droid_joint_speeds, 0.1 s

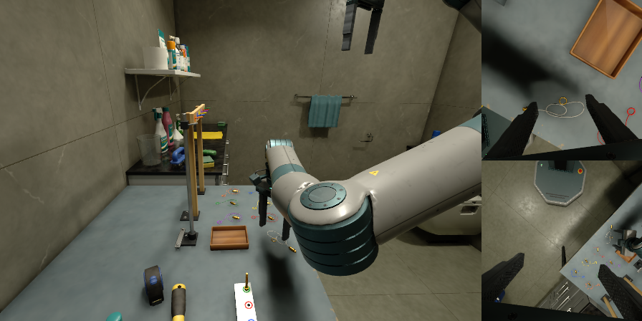R joints 139 -1 -103 68 -40 98 -113, 514 99 1419, 0 0 -100, 0 100 0, 128. L joints 35 63 -44 111 68 -92 -45, 500 433 871, 0 0 -100, 99 13 0, 82. Torso joints 777. Camera 78 867 1315, 77 -55 -34, -57 -82 2

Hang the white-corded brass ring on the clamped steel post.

[0.00, 0.00, 0.00, -0.01, 0.00, 0.00, -0.01, 0.00, -0.06, 0.01, 0.00, -0.04, 0.00, 0.11, -0.09, 0.36, 0.000]
